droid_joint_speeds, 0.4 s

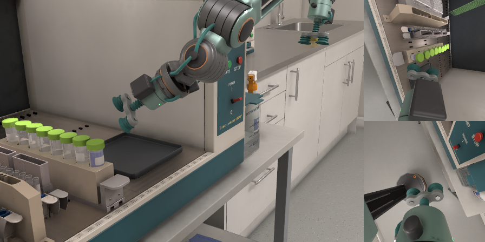R joints 143 16 50 112 23 -35 120, 458 -11 265, -1 38 -93, 98 -18 -8, 40. L joints 119 -13 -52 105 -30 32 78, 647 486 187, 77 32 -55, 64 -40 65, 40. Torso joints 718. Camera 89 1086 447, 54 -78 -32, -82 -57 -2

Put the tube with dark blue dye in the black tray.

[0.00, 0.00, 0.00, 0.00, 0.00, 0.00, 0.00, 0.00, 0.16, -0.03, -0.09, 0.00, -0.12, -0.17, -0.06, 0.00, -0.088]
